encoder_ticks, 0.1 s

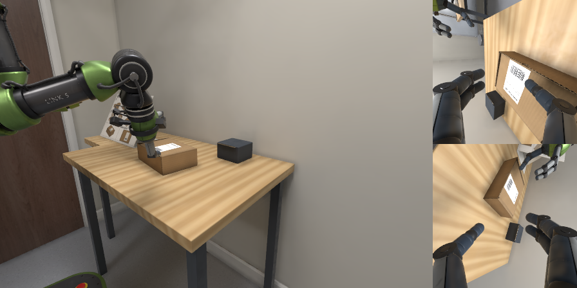R joints 18 -17 126 17 -102 -67, 420 -182 173, 51 68 -53, 32 42 85, 71, tips 0 -45 146, 12 43 147, -12 43 147. L joints -2 -2 109 14 -103 -74, 472 71 150, 15 -79 -59, -10 58 -80, 68, tips 0 43 146, 12 -42 147, -12 -42 147. Torso joints 668. Base. Camera 197 -758 325, 58 77 -28, 80 -60 0
2257,1850,3477,2246,888,1285,71,0,-45,146,12,43,147,-12,43,147,2023,2026,3291,2202,871,1209,68,0,43,146,12,-42,147,-12,-42,147,668,0,0,2048

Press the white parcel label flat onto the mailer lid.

2257,1850,3477,2246,888,1285,73,0,-46,146,12,45,147,-12,44,147,2170,1939,3393,2223,862,1213,73,0,46,146,12,-45,147,-12,-44,147,668,0,0,2048
